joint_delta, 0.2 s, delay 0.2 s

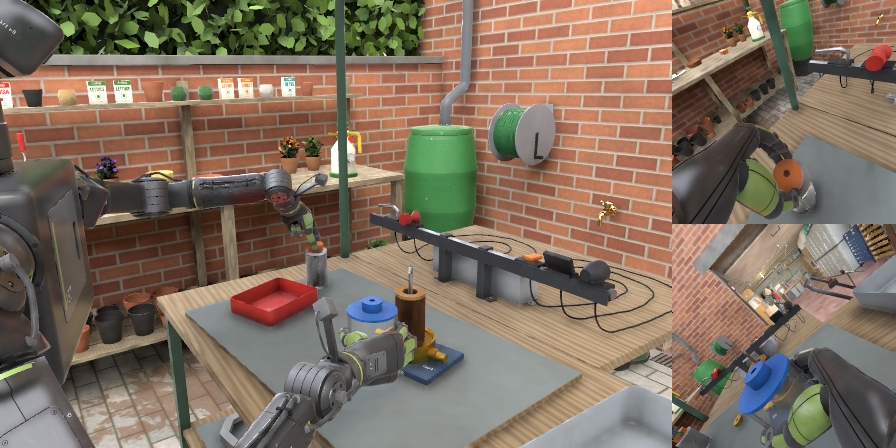R joints 24 27 -40 103 31 -21 89, 537 2 135, 20 96 -18, 98 -21 0, 75, tips 15 2 124, 21 92 125, 4 92 125, -13 93 122, -27 91 109. L joints 61 64 -58 80 39 -75 98, 579 536 130, 33 -8 -94, -25 -97 0, 36, tips 16 -19 124, 24 -70 125, 7 -71 125, -10 -43 56, -22 -42 51. Torso joints 455. Base. Camera 255 -746 540, 28 92 -26, 96 -29 -3

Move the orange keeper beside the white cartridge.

R500501500501500500500485t500533497i501483500m499491499r500495500l501497501 L520502510510507471485526t500518500i500481500m500481500r500502503l500502504 B500500500
